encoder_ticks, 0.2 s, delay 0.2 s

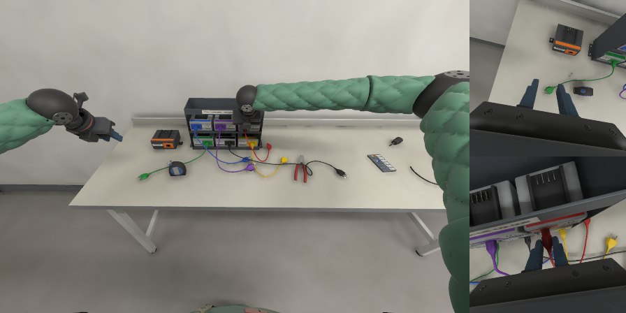R joints 95 34 -101 110 65 -76 81, 797 -45 159, 44 -1 -90, -1 -100 0, 19. L joints 35 82 -29 132 66 -77 47, 640 450 225, 52 0 -85, 0 -100 0, 36. Torso joints 640. Base. Head 0 43. Camera 144 4 604, 73 0 -69, 0 -100 0
3134,2435,901,3300,2791,1185,2973,19,2449,2976,1714,3545,2796,1171,2579,36,640,0,0,2048,2049,2538

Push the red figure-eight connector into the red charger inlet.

3133,2433,902,3290,2792,1187,2966,0,2449,2976,1714,3544,2796,1171,2579,36,640,0,0,2048,2050,2537
